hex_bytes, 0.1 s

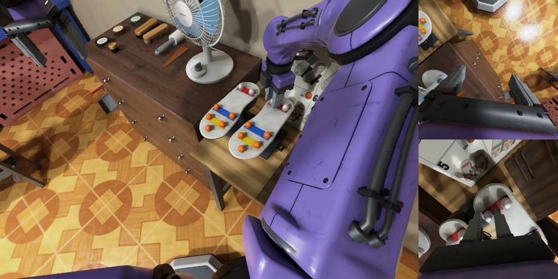R 136 513 476, 0 100 0, 35 0 -94, 28. L -383 264 442, 0 100 0, -100 0 -10, 94. Base. Camera 681, -10 83 55, 99 13 0

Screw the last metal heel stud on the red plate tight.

8027FD8057FD7FE566B43800800800800800800000800800800
